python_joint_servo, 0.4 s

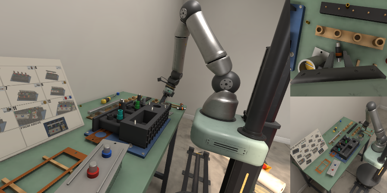R joints 2 31 -38 139 81 39 -128, 370 -149 25, 29 21 -93, 31 -94 -12, 27. Torso joints 545. Base. Camera 135 757 311, 35 -90 -26, -91 -39 12
arm.servo_j([0.041, 0.548, -0.660, 2.427, 1.419, 0.682, -2.229])
arm.gripper.move(0.027)
torso.move(0.545)
base.move(0.000, 0.000, 0.000)

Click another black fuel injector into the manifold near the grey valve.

arm.servo_j([0.049, 0.567, -0.645, 2.428, 1.454, 0.680, -2.258])
